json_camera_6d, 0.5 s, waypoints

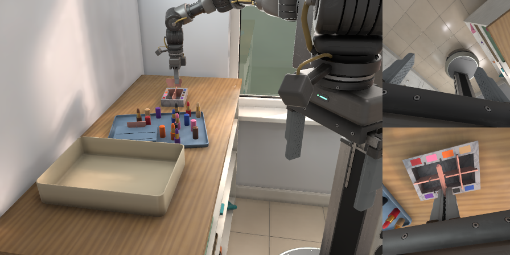R -66 -217 1648, 3 89 46, 11 -46 88, 2. L 169 56 446, 3 89 46, -43 -40 81, 110. Base. Camera 1519, -3 -89 -46
{"right": {"position": [-0.066, -0.217, 1.648], "rotation": [-0.993, -0.025, 0.112, 0.111, -0.456, 0.883], "gripper": 0.002}, "left": {"position": [0.169, 0.056, 0.446], "rotation": [-0.902, 0.221, -0.372, -0.432, -0.403, 0.807], "gripper": 0.110}, "base": [0.000, 0.000, 0.000]}

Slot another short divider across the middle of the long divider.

{"right": {"position": [-0.066, -0.207, 1.652], "rotation": [-0.994, -0.028, 0.110, 0.110, -0.457, 0.883], "gripper": 0.000}, "left": {"position": [0.169, 0.057, 0.445], "rotation": [-0.901, 0.222, -0.372, -0.432, -0.403, 0.807], "gripper": 0.110}, "base": [0.000, 0.000, 0.000]}
